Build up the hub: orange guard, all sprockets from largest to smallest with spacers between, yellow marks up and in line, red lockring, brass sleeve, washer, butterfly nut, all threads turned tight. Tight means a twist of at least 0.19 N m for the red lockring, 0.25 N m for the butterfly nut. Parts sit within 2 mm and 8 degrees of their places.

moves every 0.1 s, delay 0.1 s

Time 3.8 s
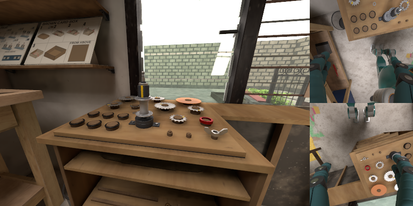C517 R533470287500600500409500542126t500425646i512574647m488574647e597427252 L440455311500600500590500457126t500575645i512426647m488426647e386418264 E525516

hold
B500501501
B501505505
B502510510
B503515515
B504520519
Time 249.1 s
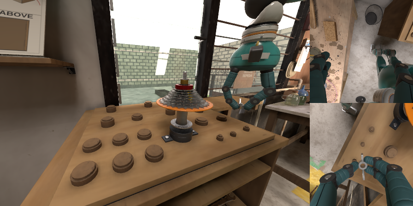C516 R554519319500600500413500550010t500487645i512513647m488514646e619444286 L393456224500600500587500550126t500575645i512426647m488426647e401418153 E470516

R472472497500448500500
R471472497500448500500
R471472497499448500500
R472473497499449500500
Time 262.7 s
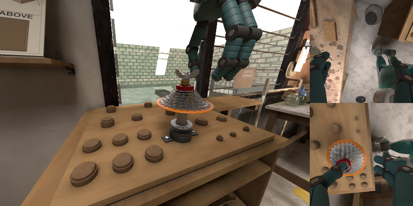C516 R522500301500600500530500405056t500461646i512534647m488534647e594446315 L393456224500600500587500550126t500575645i512426647m488426647e400418153 E470516

R489500498500486500500
R489500502500486500500
R489500506500486500500
R489500509500486501500
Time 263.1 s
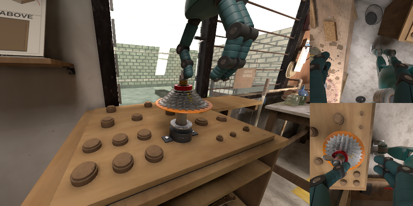C516 R518500300501600500548500412049t500468645i512534647m488534647e589447319 L393456224500600500587500550126t500575645i512426647m488426647e400418153 E470516

R492500513500486501500t500498501e496501502
R495500516500486500500t500496501e499501501
R498500517500487500500t500495501e502503500
R501501518500487500500t500494501e505502498
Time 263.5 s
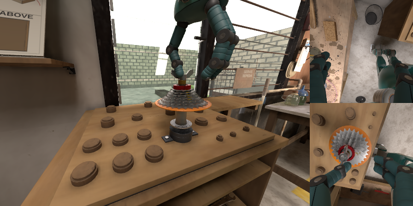C516 R515500304500600500563500422047t500470645i512534647m488534647e588448320 L393456224500600500587500550126t500575645i512426647m488426647e401418154 E470516

R506501519501487500500t500493501
R509500518501487500500t500493501
R512500515501487500500t500494501
R515500512500487500500
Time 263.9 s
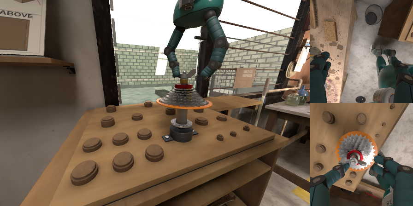C516 R517499312500600500579500439052t500465645i512534647m488534647e591449318 L393456224500600500587500550126t500575645i512426647m488426647e401418154 E470516

R516500508500487500500
R515500505500488500500
R510500502500492500500t500502500
R503501500t500503499
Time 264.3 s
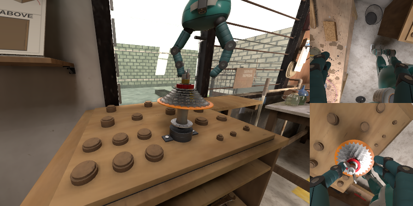C516 R523499315500600500589500455057t500460646i512534647m488534647e597448314 L393456224500600500587500550126t500575645i512426647m488426647e401418154 E470516

R493501498t500505499
R485502495t500500499i500496500m500496500
R481502494t500498500i500495500m500495500
R481502494i500495500m500495500
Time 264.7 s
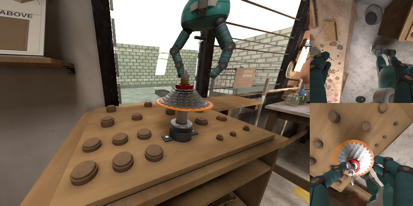C516 R521500314500600500591500458054t500463645i512533647m488533647e595449316 L393456224500600500587500550126t500575645i512426647m488426647e401418154 E470516

R488501496i500495500m500495500
Rt500501500i500499500m500499500
Rt500505499i500498499m500498499
Rt500503500i500497500m500497500
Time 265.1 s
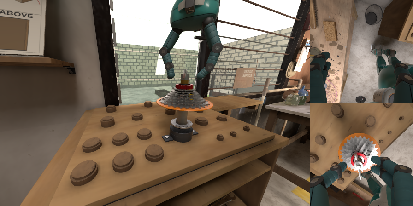C516 R516500313500600500591500458050t500460646i512528647m488528647e590450319 L393456224500600500587500550126t500575645i512426647m488426647e401418154 E470516

Rt500510500
Rt500502500i500499500m500499500
Rt500505499i500496499m500496499
Rt500505500i500499500m500499500
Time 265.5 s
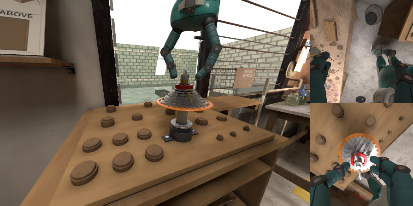C516 R516500313500600500591500458041t500468645i512525646m488525646e590450319 L393456224500600500587500550126t500575645i512426647m488426647e401418154 E470516

Rt500504500
Rt500504501i500501501m500501501
R498501501500497500500t500503499i500496499m500496499
R494501502500491500500t500505500i500496500m500497500
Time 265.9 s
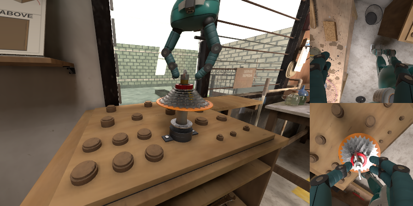C516 R516500313500600500591500458035t500473645i512524647m488524647e590450319 L393456224500600500587500550126t500575645i512426647m488426647e401418154 E470516

R493501503500489500500t500502500i500499500m500499500
R496500502500493500500t500509498i500495499m500494499
Rt500501500i500499500m500499500
Rt500506499i500495499m500495499
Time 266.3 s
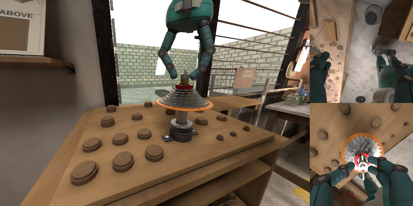C516 R514500314500600500595500468027t500477645i512521646m488521646e588451321 L393456224500600500587500550126t500575645i512426647m488426647e401418154 E470516

Rt500500501i500499501m500499501
Rt500502501i500497501m500497501
Rt500502501i500497501m500497501
Rt500504501i500495500m500495500
Rt500504500i500495500m500495500
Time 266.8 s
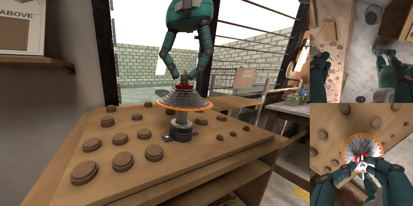C516 R514500314500600500595500469017t500482645i512516647m488516647e588451321 L393456224500600500587500550126t500575645i512426647m488426647e401418154 E470516

Rt500505500i500495500m500494500
Rt500503500i500494500m500497500
Rt500507497i500494497m500494497
Rt500515493i500489495m500489495
Rt500522489i500485492m500484492
Rt500520490m500485493
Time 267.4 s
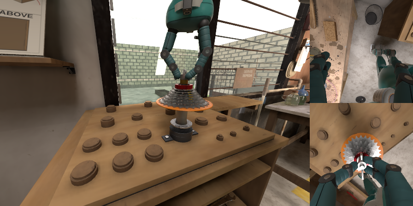C516 R514500314500600500595500469009t500486645i512512647m488512647e588451321 L393456224500600500587500550126t500575645i512426647m488426647e401418154 E470516

Rt500520490i500484493m500484493
hold
hold
R500499500500518500500
R500499501500536500500e500494498
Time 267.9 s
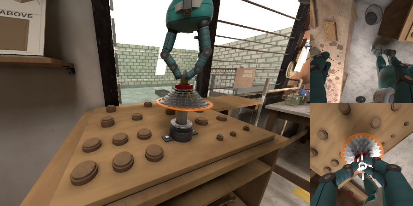C516 R514501314500600500595500469007t500487645i512511646m488511646e587451321 L393456224500600500587500550126t500575645i512426647m488426647e401418154 E470516

R501499501500543500500
R501499500500543500500t500517492i500489495m500485494
R501500500500543500500t500514494i500492497m500488495
R500499501500543500500
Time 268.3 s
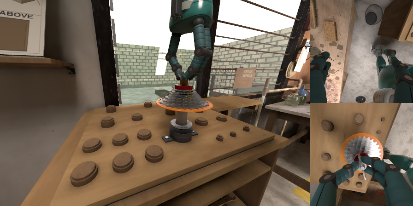C516 R514501314500600500556500417007t500487645i512510646m488512646e588450320 L393456224500600500587500550126t500575645i512426647m488426647e401418153 E470516

R500499501500543500500
R500500500500543500500i500491496
R501500500500543500500e500496498
R501499500500541500500
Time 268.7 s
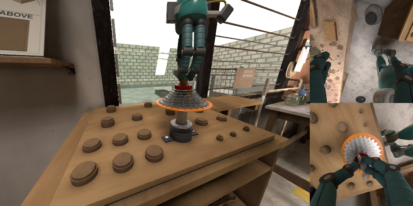C516 R514501314500600500496500400007t500487645i512510646m488512646e588449320 L393456224500600500587500550126t500575645i512426647m488426647e401418153 E470516

R501499500500533500500
R500500500500524500500t500516493i500490496m500485494
R500500500500519500500t500518492i500489495m500483493
R500499500500518500500t500519490i500488494m500481491
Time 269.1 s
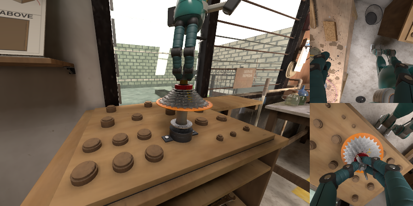C516 R515501314500600500453500412007t500487645i512509646m488513647e589448319 L393456224500600500587500550126t500575645i512426647m488426647e401418153 E470516

R500499500500518500500
R500500500500518500500t500519490i500489495
R500499500500518500500m500480491e500497499
R500499500500517500500
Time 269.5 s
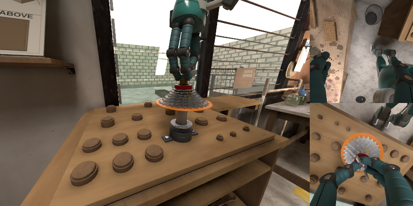C516 R515501314500600500432500427007t500488645i512508645m488514647e589448319 L393456224500600500587500550126t500575645i512426647m488426647e401418153 E470516

R500499501500513500500
R500499501500509500500
R500499500500507500500
R500499500500507500500
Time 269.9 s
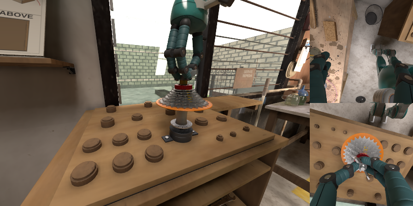C516 R515501314500600500420500439007t500488645i512508645m488515647e589447319 L393456224500600500587500550126t500575645i512426647m488426647e401418153 E470516

R500500501500507500500i500492496m500477490
R500500501500507500500
R500500501500507500500i500498499m500476489
R499500501500507499500
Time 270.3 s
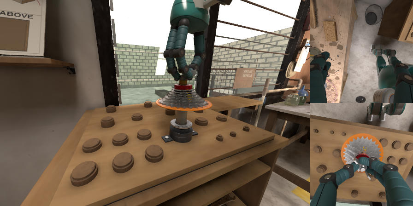C516 R515501314500600500415500447005t500488644i512503643m488516647e589447319 L393456224500600500587500550126t500575645i512426647m488426647e401418154 E470516

R499500501500507499500i500500501m500475489
R500500501500506500500
R500500501500506500500
R500500501500508500500
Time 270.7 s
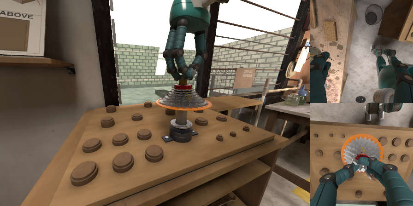C516 R515501313500600500411500454005t500488644i512503644m488516647e589447319 L393456224500600500587500550126t500575645i512426647m488426647e401418154 E470516

R500500501500512500500m500474488
R500500501500515500500
R500500501500513500500
R500500501500510499500
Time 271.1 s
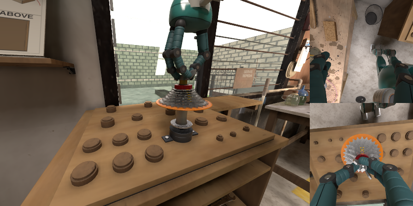C516 R515501313500600500405499470005t500488644i512503644m488516647e589447319 L393456224500600500587500550126t500575645i512426647m488426647e401418154 E470516

R500500501500508499500e500495499
R500500501500507500500i500502501m500473487
R500500501501507500500m500475488
R500500502500507500500m500473487
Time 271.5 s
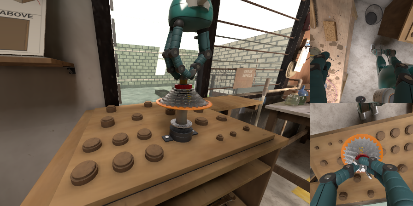C516 R515500313500600500402500479005t500488644i512503644m488516647e589446318 L393456224500600500587500550126t500575645i512426647m488426647e401418154 E470516

R500500502500507500500
R500500501500507500500
R500500501500507499500t500518491m500474487
R500500501500507499500
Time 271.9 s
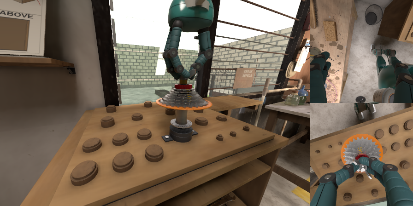C516 R515500313499600500401499488005t500488644i512504644m488516647e589446318 L393456224500600500587500550126t500575645i512426647m488426647e401418154 E470516

R500500501500507500500
R501500501500507500500m500472486
hold
Rm500474487
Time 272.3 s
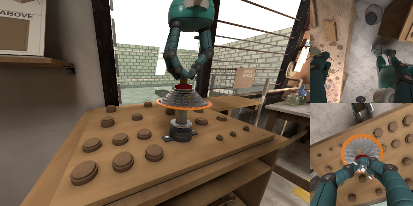C516 R515500313500600499400500496005t500488644i512504644m488517647e589446318 L393456224500600500587500550126t500575645i512426647m488426647e401418154 E470516

R500500502
R500500500500500500500
Ri500502501m500472486
hold
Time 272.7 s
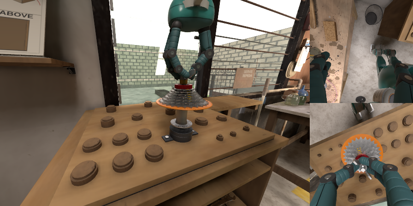C516 R515501313500600499400500496005t500488644i512504644m488516647e589446318 L393456224500600500587500550126t500575645i512426647m488426647e401418154 E470516

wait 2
R501500502500505500500
R501500502500508500500
R500500502500507500500m500474488
hold
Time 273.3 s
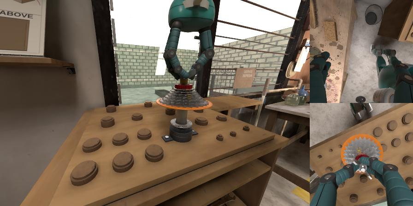C516 R515501313499600499400499500006t500488644i512505645m488517647e590446318 L393456224500600500587500550126t500575645i512426647m488426647e401418154 E470516

hold
R500500500500500500500
hold
R500500501m500471485
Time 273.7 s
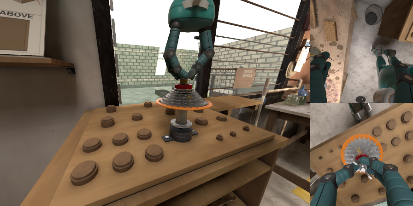C516 R515501313499600499400499502006t500488644i512505645m488517647e590446318 L393456224500600500587500550126t500575645i512426647m488426647e401418154 E470516

hold
R500500500500500500500
hold
hold
hold
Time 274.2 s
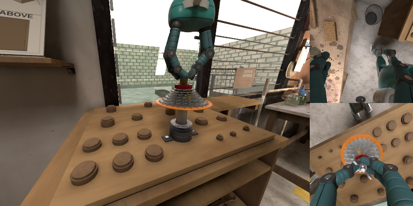C516 R515501313499600499400499500006t500488644i512505645m488516647e590446318 L393456224500600500587500550126t500575645i512426647m488426647e401418154 E470516

Rt500517492m500476489
Rt500508497m500486495
Rt500499500m500499500
Rt500498500i500502500m500501500
Rt500498500i500503500m500502500
Rt500497499i500505500m500503499
Rt500491500i500514501m500508499
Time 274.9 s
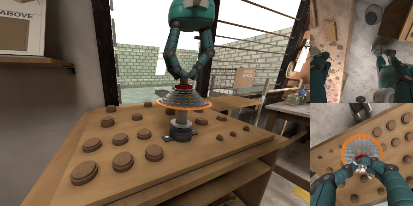C516 R515500313499600499400499501010t500485645i512507645m488518647e590446318 L393456224500600500587500550126t500575645i512426647m488426647e401418154 E470516

Rt500486500i500517501m500512499
Rt500491501i500514501
Rm500503500
Rm500497500
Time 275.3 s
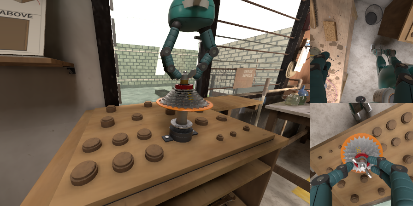C516 R515501313499600499400499501035t500473645i512522646m488529646e590446318 L393456224500600500587500550126t500575645i512426647m488426647e401418154 E470516

R500494500500501500500
R501484501500502499500i500501500
R503472502
R507465501500501500500t500499500i500502500m500501500
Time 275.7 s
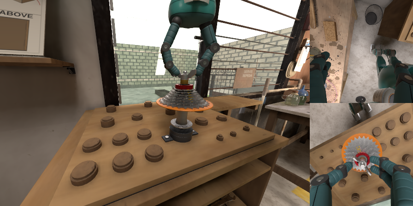C516 R515497313500600499400500503036t500473645i512525646m488526646e589445318 L393456224500600500587500550126t500575645i512426647m488426647e401418154 E470516

R517465500t500490500i500510500m500509500
R530471499t500488500i500512500m500512500
R532479499
R526486498
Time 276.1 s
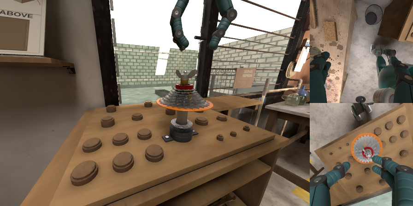C516 R523483313499600499400499503051t500465645i512533646m488533646e596442313 L393456224500600500587500550126t500575645i512426647m488426647e401418153 E470516

R516492499
R506497500
hold
hold
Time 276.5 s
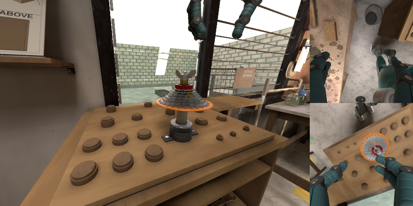C516 R530479313499600499400499503060t500461645i512538646m488538646e602442307 L393456224500600500587500550126t500575645i512426647m488426647e401418154 E470516

hold
hold
hold
hold
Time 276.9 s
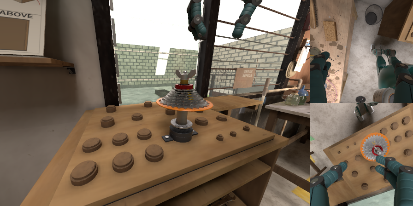C516 R530479313500600499400500503060t500461645i512538646m488538646e602442308 L393456224500600500587500550126t500575645i512426647m488426647e401418154 E470516

hold
hold
hold
hold
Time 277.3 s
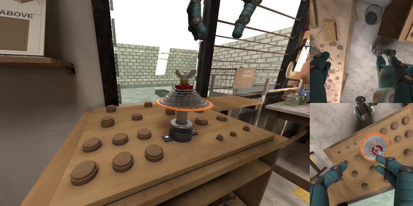C516 R530479313500600499400500503060t500461645i512538646m488538646e602442308 L393456224500600500587500550126t500575645i512426647m488426647e401418154 E470516

done
